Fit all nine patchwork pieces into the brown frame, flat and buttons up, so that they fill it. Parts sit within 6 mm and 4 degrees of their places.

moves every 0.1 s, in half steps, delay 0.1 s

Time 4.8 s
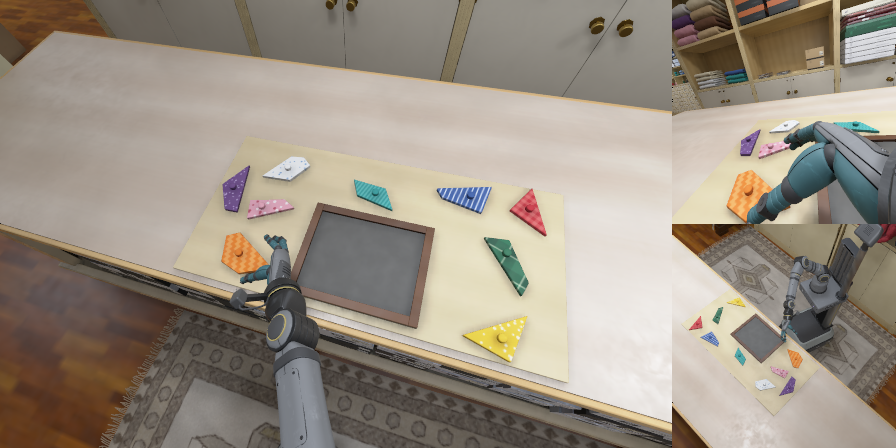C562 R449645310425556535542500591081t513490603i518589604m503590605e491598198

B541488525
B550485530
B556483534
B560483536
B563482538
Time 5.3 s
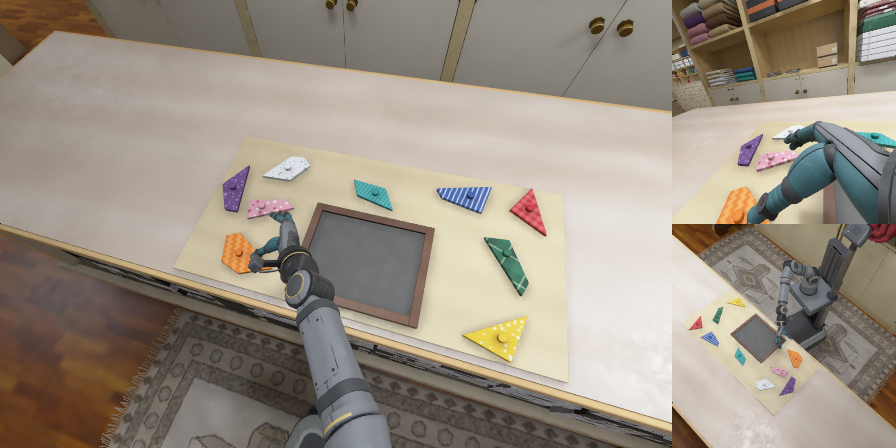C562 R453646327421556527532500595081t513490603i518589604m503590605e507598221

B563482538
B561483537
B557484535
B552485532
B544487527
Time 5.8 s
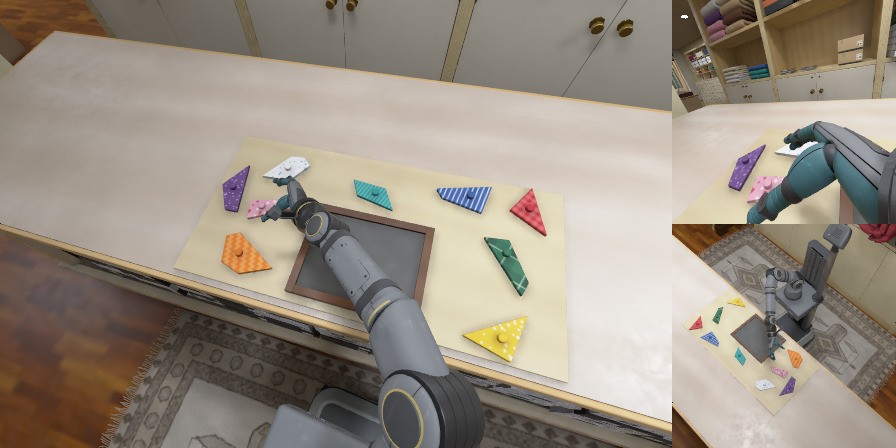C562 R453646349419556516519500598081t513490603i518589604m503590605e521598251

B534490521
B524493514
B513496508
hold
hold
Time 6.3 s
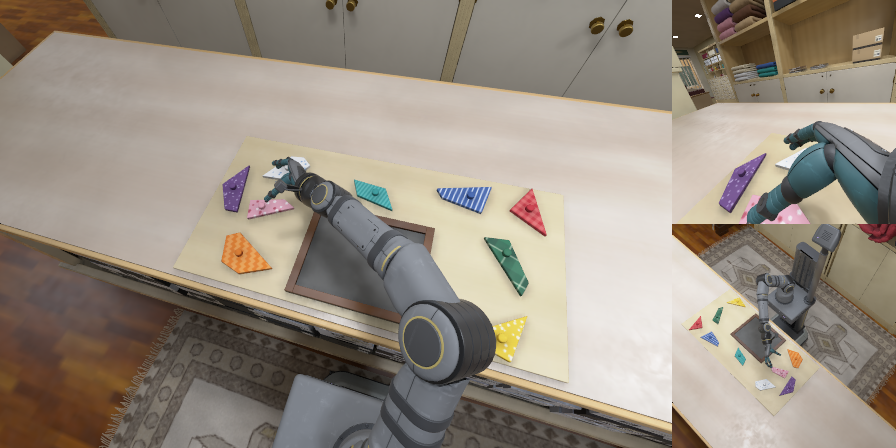C562 R453646359418556511513500599081t513490603i518589604m503590605e525598262

hold
hold
hold
Rm500499500
Ri498500500m500487500
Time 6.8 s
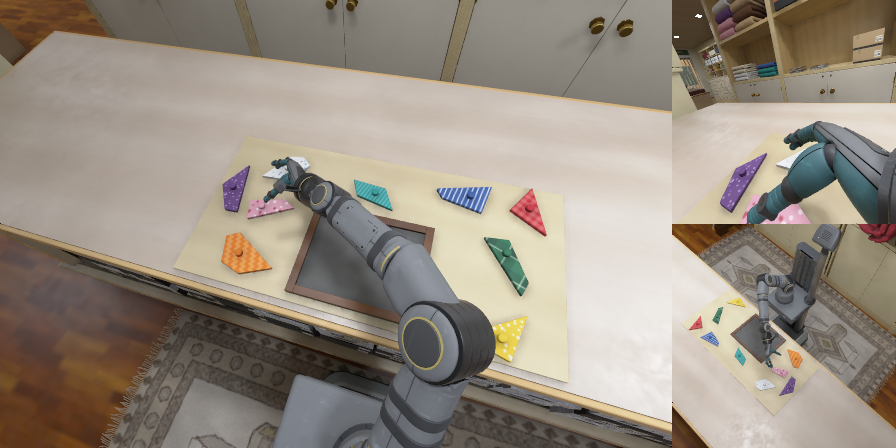C562 R453646358418556511513500599081t513490603i518589604m503589605e525598261

Ri497500500m500460488
Ri496500500m501453471
Ri497500500m502464460
Rm502484469
Ri499500500
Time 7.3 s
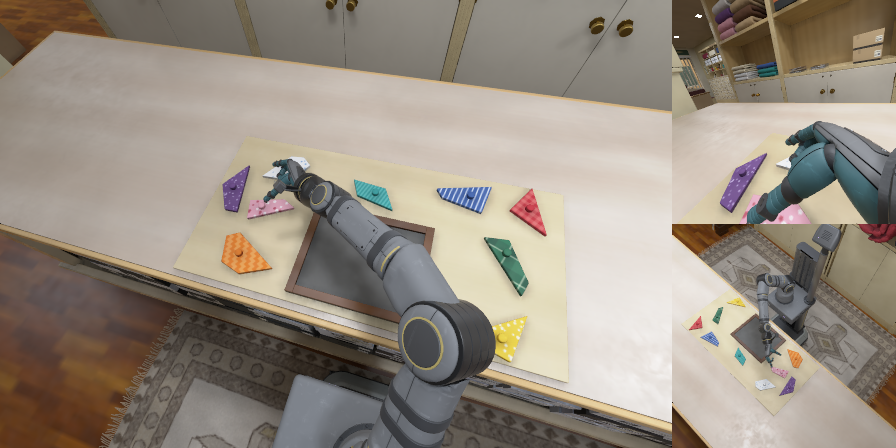C562 R453646358418556511513500599061t513490603i514589604m505538568e525598261

Rm500499494
hold
R500514500t500505501i500495501m500500499
R500534500t500511501i500489501
R496560501t500512501i500489501
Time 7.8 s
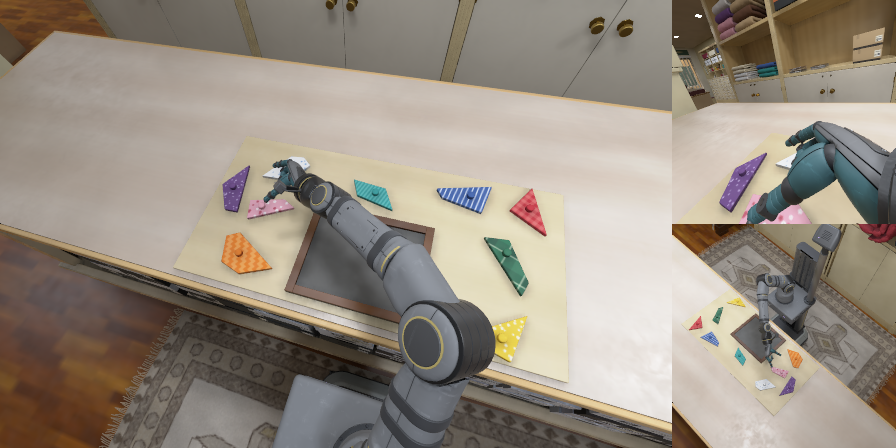C562 R452648358418556511513500599053t513494604i513583605m505537562e526600262

R494582503t500513500i500488500
R490588504t500512500i500488500
R486578502t500503500i500496500
R486560500t501514499i501486499m500500498
R488540500t500504500i500497500m500499500
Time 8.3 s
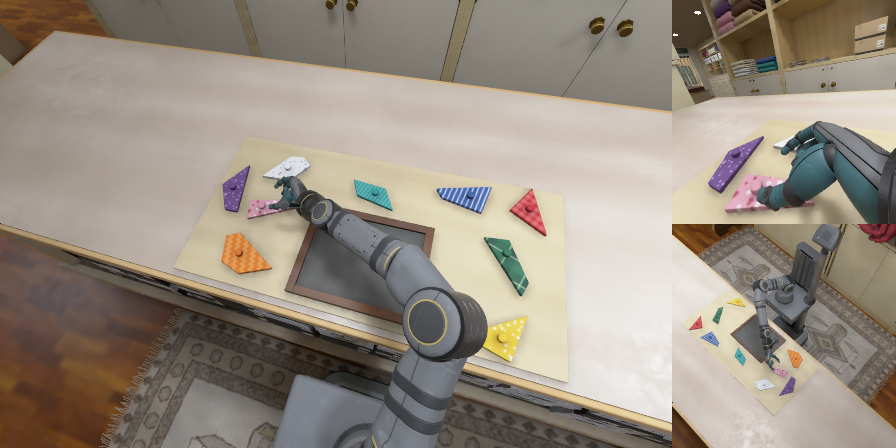C562 R450665359418556511513500599031t513509605i513568605m505537562e529611269

R494522501m500500501
R498510500i499503500m500500501
hold
hold
R484512503500498500500t500503500i500497500
R468522505t500505500i500495500
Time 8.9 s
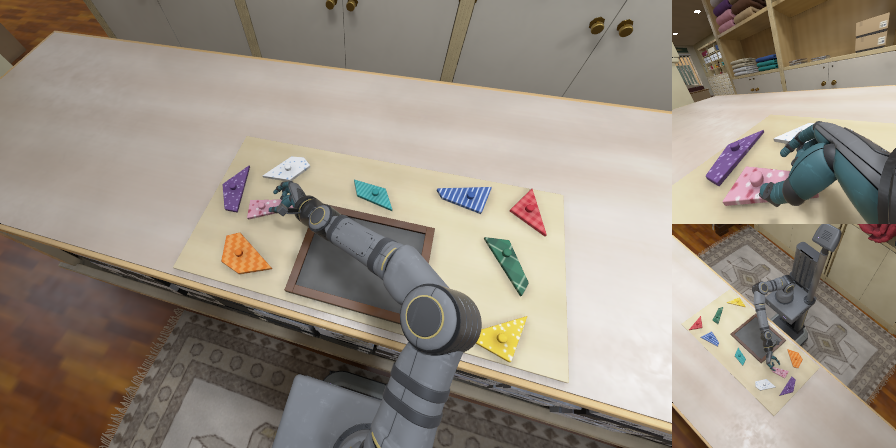C562 R449668359418556511513500599027t513512605i513566605m505537562e528613270

R457532507t500505500
R456534505t500505500i500496500
R466530504t500505500i500496500
R480524503t500504500i500496500
R492516501t500504500i500496500
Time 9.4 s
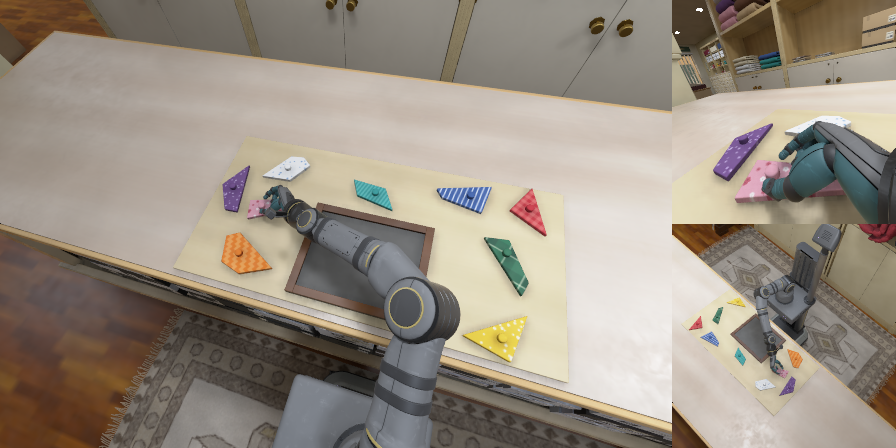C562 R440674360418556510512500599017t513519605i513560605m505537562e522618275

Rt500505500i500496500
Ri500496500
Rt499505500i500495500
Rt499505500i500495500
Rt499500500i500495500
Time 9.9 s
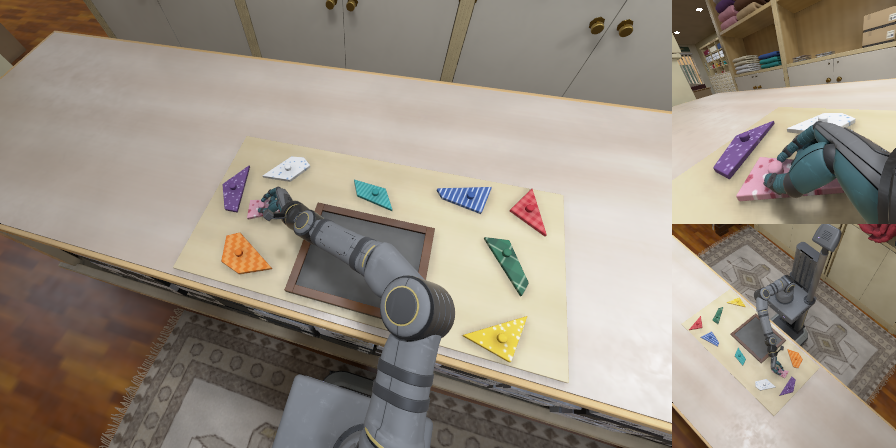C562 R439675360418556510512500599009t514524605i513555605m505537562e522619275

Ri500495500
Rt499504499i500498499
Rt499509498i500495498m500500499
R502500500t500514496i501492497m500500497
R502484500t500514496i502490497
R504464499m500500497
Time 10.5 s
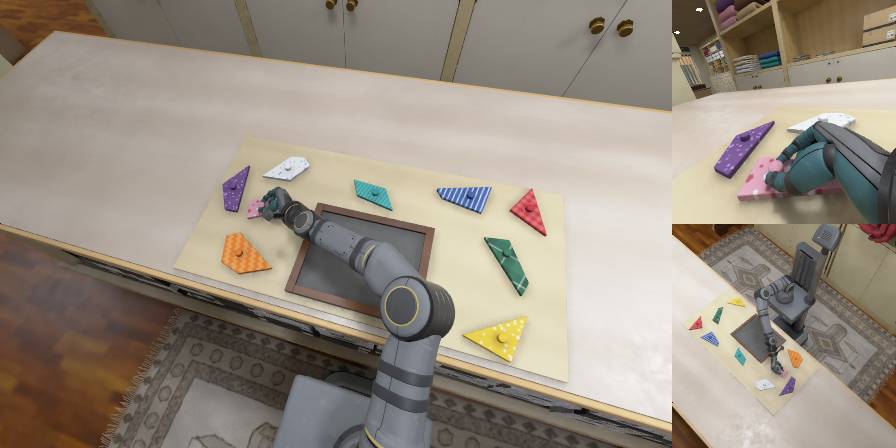C562 R439674361418556510512500599006t513526604i513552605m505537560e522618275

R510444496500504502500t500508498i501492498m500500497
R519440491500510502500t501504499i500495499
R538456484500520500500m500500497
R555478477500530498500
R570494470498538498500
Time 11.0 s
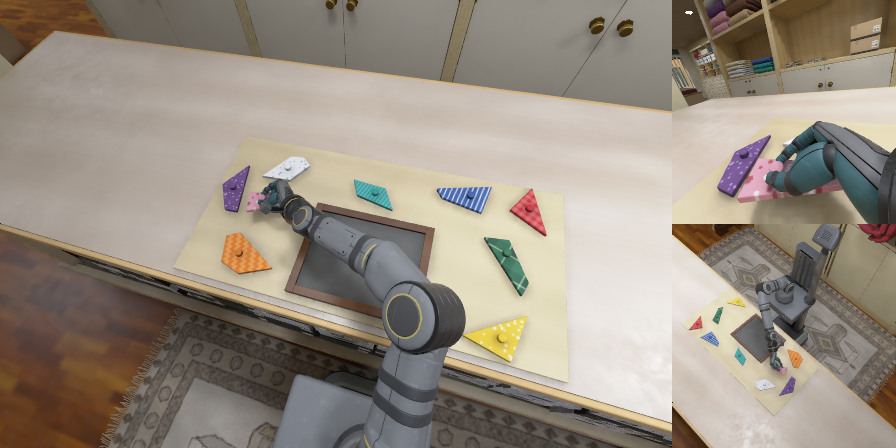C562 R445664358419556519523500597006t514526605i513553606m505537556e523606268

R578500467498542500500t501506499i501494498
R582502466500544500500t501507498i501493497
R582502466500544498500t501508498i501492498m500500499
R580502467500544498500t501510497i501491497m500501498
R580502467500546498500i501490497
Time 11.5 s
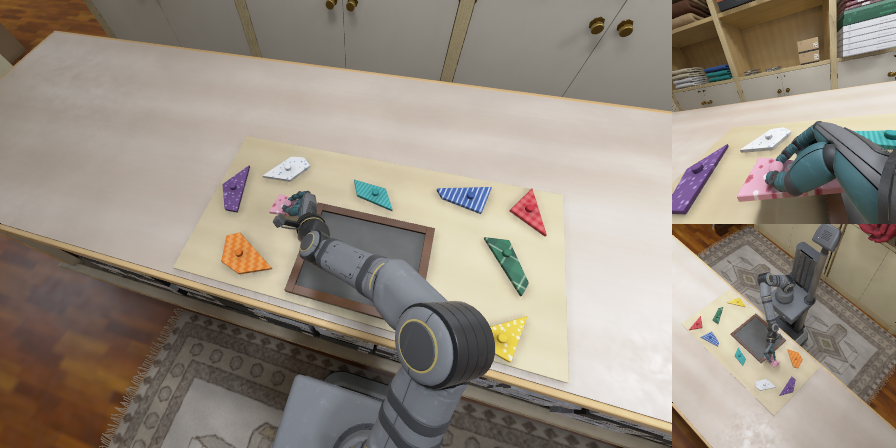C562 R463663352431556545555500584006t514526605i513552605m505537555e524595258

R580504469500546498500t501511497i502489497m500501498e490464463
R580504469498546498500
R580502469498544500500
R578502469498544500500i501489496
R578502469500546500500
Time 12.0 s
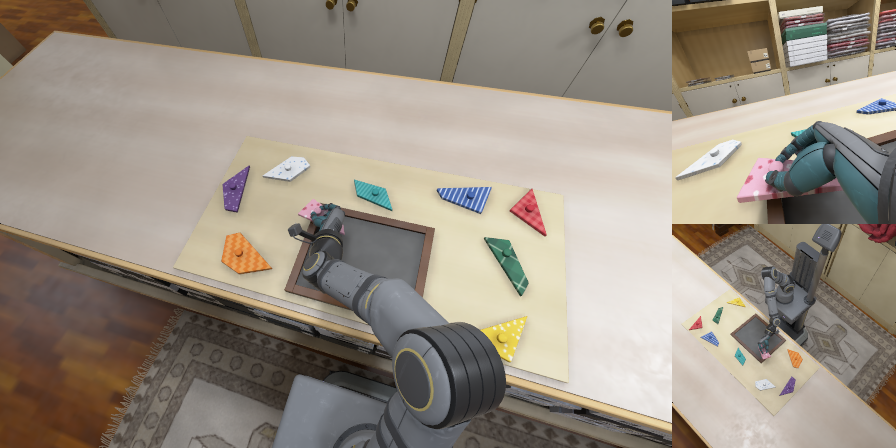C562 R482663345451557566580501559006t514526605i513552606m505538553e521588251

R578504469500546498500
R578504469498546498500
R578502471498546500500
R576502471498546500500
R576502471498546500500e499496492
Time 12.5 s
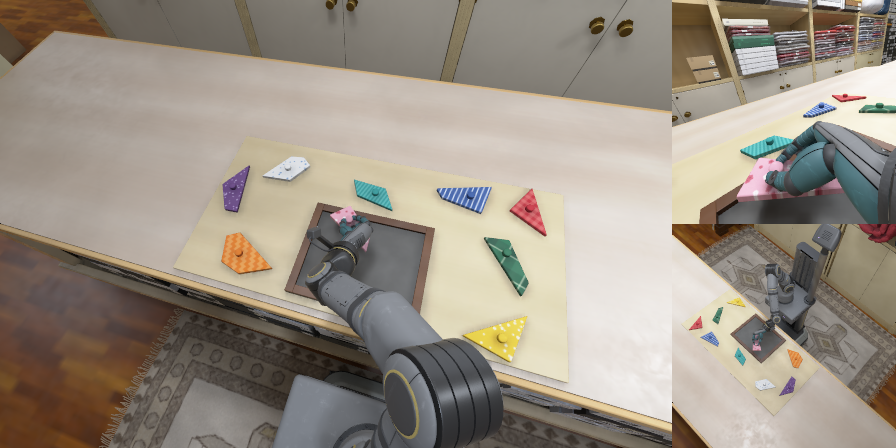C562 R501663338478558579596501527006t514526605i513552605m505538553e518584247

R577502473498544500500
R579502473498544500500
R579502473500546498500
R577502473500546498500t501508498i501493498
R575504473498544500500t501509497i501492497
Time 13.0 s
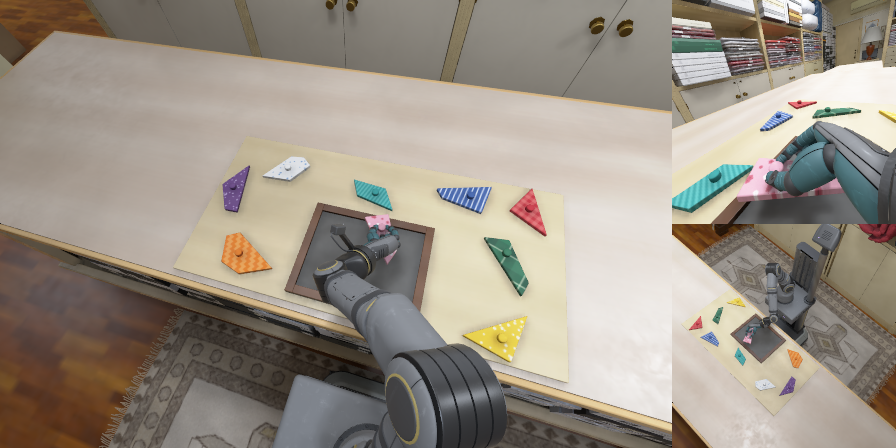C562 R520663332507558581600500491006t514526605i513552605m505538553e519584246

R573504474498542500500t501508498i501493498
R563504477498536500500t500505499i500495499m500499501
R550508484500530500500i501495499m500499502
R533520491500520500500
R519534495500512500500m500500502
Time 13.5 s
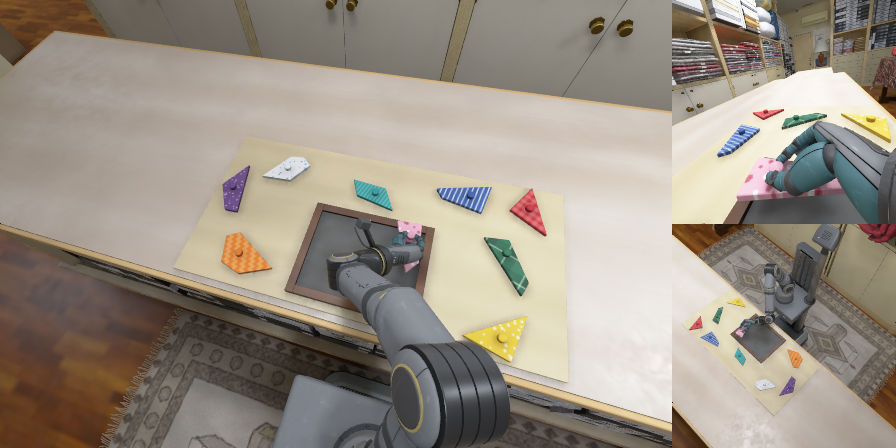C562 R533665327528559576594501465006t514526605i513553606m506537554e521586248

R510534496
R504528499
R500516500
hold
R502504500
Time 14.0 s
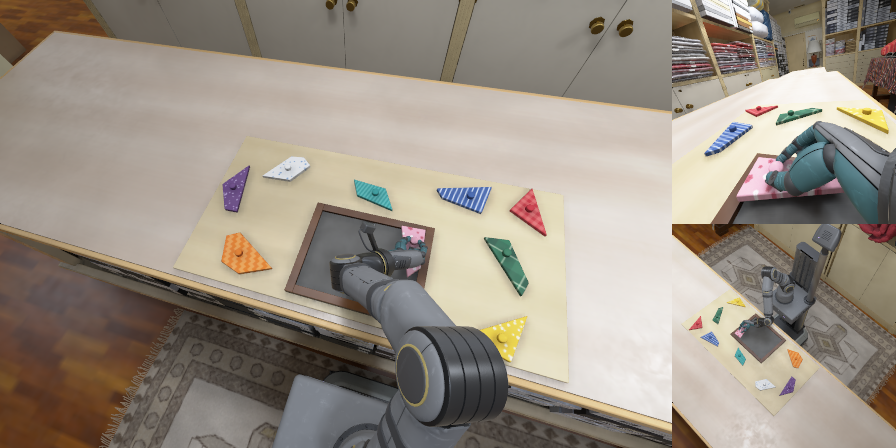C562 R534670326529559575593500463006t514526605i513553606m506537555e522589252

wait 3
R500502500500500502500
R498504500503500508500e507498491
R498506500506500513500
R498510500506500513500
R500514500
